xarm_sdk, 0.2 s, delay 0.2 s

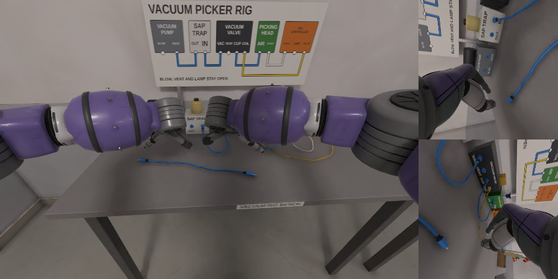R 639 -170 99, -11 -69 -72, 98 -20 4, 9, tips 15 29 125, 15 64 126, 7 43 74, -10 40 66. L 662 208 100, 8 69 -72, -100 7 -4, 10, tips 15 -29 125, 16 -64 125, 6 -44 74, -10 -41 66. Base. Head 0 31. Camera 215 0 379, 86 0 -51, 0 -100 0
right.set_servo_cartesian([638.6, -170.3, 99.4, 176.4, 44.0, 76.1])
right.set_gripper_position(80)
right.move_thumb(15.3, 29.4, 124.7)
right.move_index(15.1, 63.5, 125.6)
right.move_middle(6.5, 43.3, 74.2)
right.move_ring(-9.7, 40.4, 65.9)
left.set_servo_cartesian([662.4, 208.5, 99.6, -177.0, 44.2, -92.0])
left.set_gripper_position(84)
left.move_thumb(15.0, -29.2, 124.6)
left.move_index(15.5, -63.7, 125.4)
left.move_middle(5.8, -43.6, 74.3)
left.move_ring(-9.9, -40.6, 66.1)
base.move(0.0, 0.0, 0.0)
head.move(0.0, 31.0)

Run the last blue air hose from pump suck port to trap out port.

right.set_servo_cartesian([638.7, -170.0, 99.4, 176.4, 44.1, 76.1])
right.set_gripper_position(84)
right.move_thumb(15.3, 29.2, 124.8)
right.move_index(14.8, 64.5, 126.0)
right.move_middle(6.5, 43.2, 74.0)
right.move_ring(-9.7, 40.4, 66.0)
left.set_servo_cartesian([662.5, 208.9, 99.6, -177.0, 44.2, -92.0])
left.move_index(15.4, -64.1, 125.9)
left.move_middle(5.7, -43.6, 74.4)
left.move_ring(-9.9, -40.7, 65.5)
base.move(-0.1, 62.3, -4.1)
